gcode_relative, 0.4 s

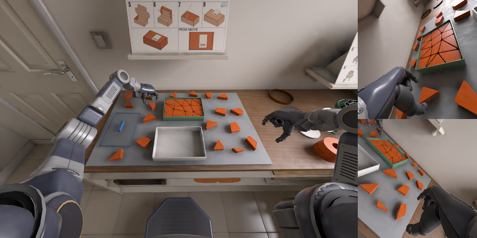R 383 -380 174, 0 0 -100, 99 17 0, 47, tips 15 4 125, 15 89 126, 6 44 74, -10 40 66, -22 39 60. L 689 171 70, 11 0 -99, -53 85 -6, 39, tips 15 -10 124, 15 -83 125, 6 -44 74, -10 -40 66, -22 -39 60. Base. Head 0 50. Camera 110 -1 578, 64 0 -77, -1 -100 0

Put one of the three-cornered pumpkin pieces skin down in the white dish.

T1 G91 G1 X0.3 Y-0.3 Z-0.2
T2 G91 G1 X0.3 Y-1.0 Z-23.5 A0.0 B5.1 C0.1 S29.5
T2 M100 (thumb) -0.1 -5.0 0.0
T2 M100 (index) 0.0 6.7 0.0
